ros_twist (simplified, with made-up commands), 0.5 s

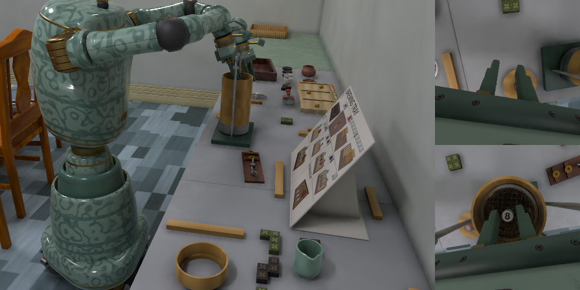R 569 43 224, 38 0 -92, -1 -100 0, 29. L 608 261 155, 36 -13 -92, -35 -94 -1, 28. Base. Camera 674 -1311 618, -11 89 -44, 99 14 4

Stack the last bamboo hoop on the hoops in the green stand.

right_twist: {linear: {x: 0.041, y: -0.042, z: 0.174}, angular: {x: 0.00, y: 0.00, z: 0.00}}
right_gripper: {position: 0.021}
left_twist: {linear: {x: 0.000, y: 0.000, z: 0.000}, angular: {x: 0.00, y: 0.00, z: 0.00}}
left_gripper: {position: 0.028}
cmd_vel: {linear: {x: 0.000, y: 0.000}, angular: {z: 0.000}}
